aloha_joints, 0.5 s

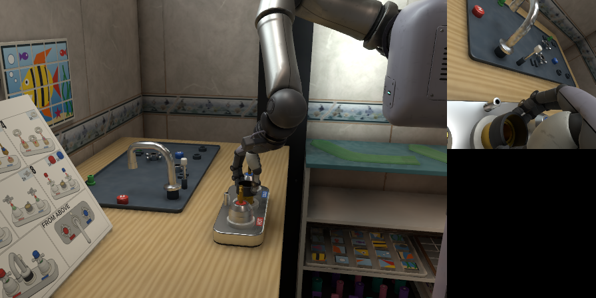R joints 113 -1 48 117 80 78 -18, 382 6 75, 0 0 -100, 68 -74 0, 36, tips 13 15 105, 20 64 105, 5 64 105, -9 36 47. Torso joints 825. Base. Camera 291 809 396, 17 -94 -29, -98 -18 1
[1.978, -0.013, 0.843, 2.039, 1.399, 1.361, -0.319, 0.45, 0.013, 0.015, 0.105, 0.020, 0.064, 0.105, 0.005, 0.064, 0.105, -0.009, 0.036, 0.047, 0.825, 0.000, 0.000, 0.000]

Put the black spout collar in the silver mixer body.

[1.973, -0.016, 0.840, 2.030, 1.398, 1.359, -0.323, 0.26, 0.014, 0.035, 0.100, 0.019, 0.052, 0.103, 0.005, 0.054, 0.102, -0.009, 0.036, 0.047, 0.825, 0.000, 0.000, 0.000]
